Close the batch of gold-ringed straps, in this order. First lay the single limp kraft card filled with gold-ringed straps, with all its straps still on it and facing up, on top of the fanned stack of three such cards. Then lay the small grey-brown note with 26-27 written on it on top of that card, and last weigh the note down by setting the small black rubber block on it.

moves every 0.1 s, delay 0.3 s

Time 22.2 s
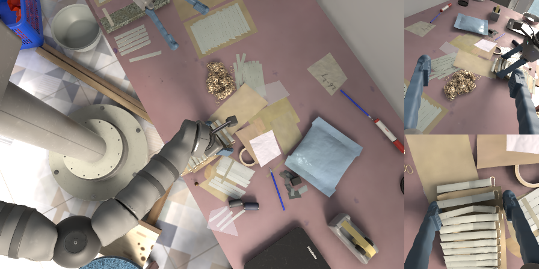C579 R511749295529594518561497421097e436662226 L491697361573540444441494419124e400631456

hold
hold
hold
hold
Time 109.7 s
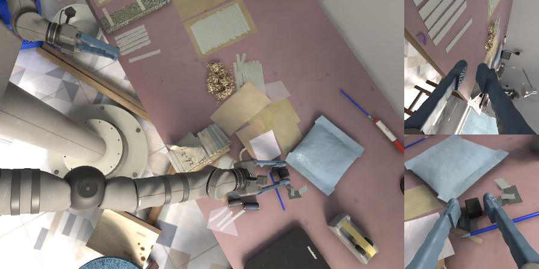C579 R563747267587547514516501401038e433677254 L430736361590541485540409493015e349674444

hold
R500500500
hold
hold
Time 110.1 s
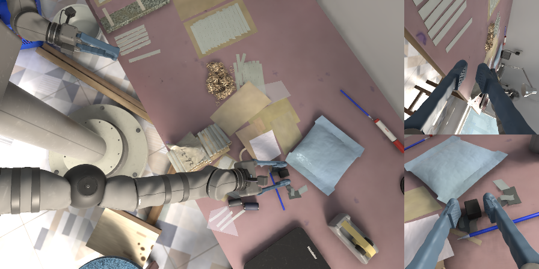C579 R563747267587547514516501401038e433677254 L430736361590541484540409493015e349674444

hold
hold
hold
hold
hold
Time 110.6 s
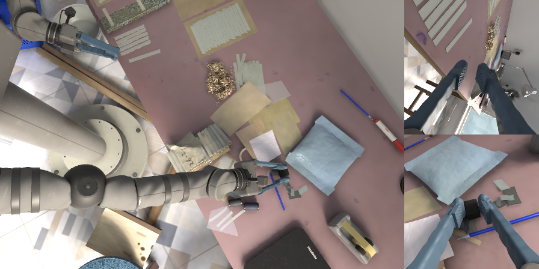C579 R563747267587547514516501401020e433677253 L430736361590541484540409493015e349674444

R500500500500500500492
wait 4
R499502501
R497502503500500501500e498504481
R499492501e495508463
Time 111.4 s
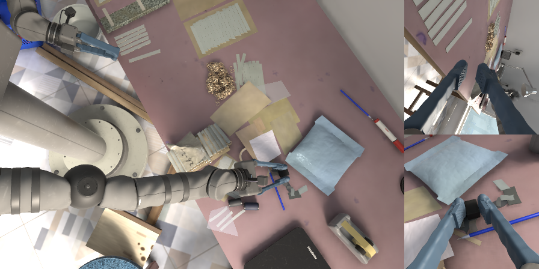C579 R563747267587547514516501401020e433677253 L430736361590541484540409493015e349674444

R500484496499501500500e493509456
R495477494e488513449
R486472496e482515444
R479473495
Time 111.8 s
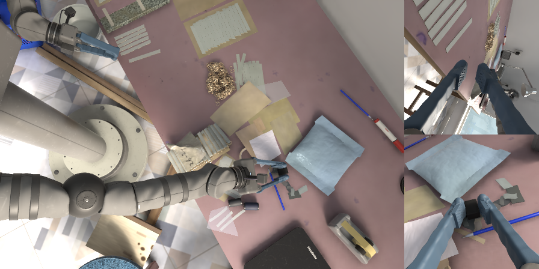C579 R563746268587548514515501401020e432679245 L430736361590541484540409493015e349674444

R476476495
R480483498
R488491499
hold
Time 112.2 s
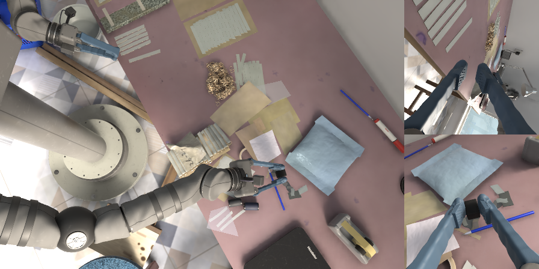C579 R557736266587548513515500401020e426684226 L430736361590541484540409493015e349674444

hold
hold
R488498502500497500500
R474496505500493500500
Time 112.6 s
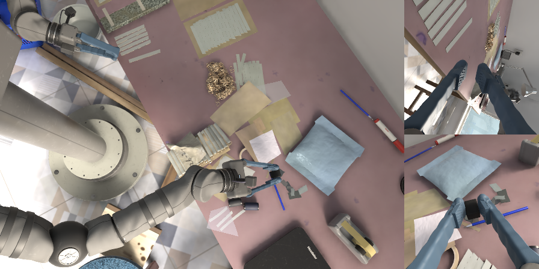C579 R554734266587547513515500401020e423685222 L430736361590541484540409493015e349674444

R457494507500489500500
R446492509500487500500
R439493510500486501500
R436494511500485501500
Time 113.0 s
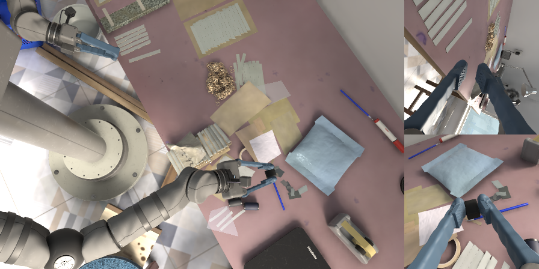C579 R546733267586547519521500402020e419686214 L430736361590541484540409493015e349674444

R436497511501484501500e467494457
R436499511501484501500
R436501511501484501500
R436503511500485500500
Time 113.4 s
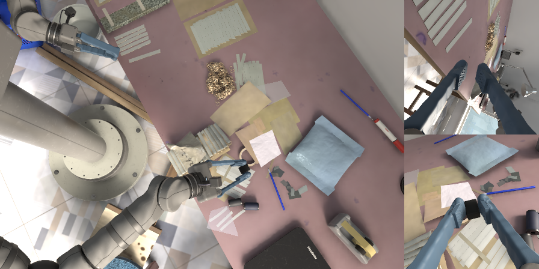C579 R524731270582548533537500407020e407685197 L430736361590541484540409493015e349674444

R436506511500485501500
R438506511500485501500
R448506509500487501500
R460505507500490500500
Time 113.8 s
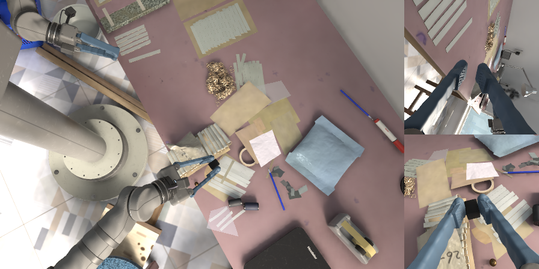C579 R502731273574548547553500415020e396682185 L430736361590541484540409493015e349674444

R476503504500494500500
hold
hold
hold
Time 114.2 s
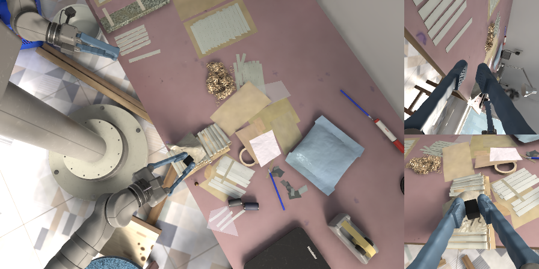C579 R487733276568548555563500423020e390679179 L430736361590541484540409493015e349674444

hold
R503508502
R505516504
R506521505
R505521503500500500500
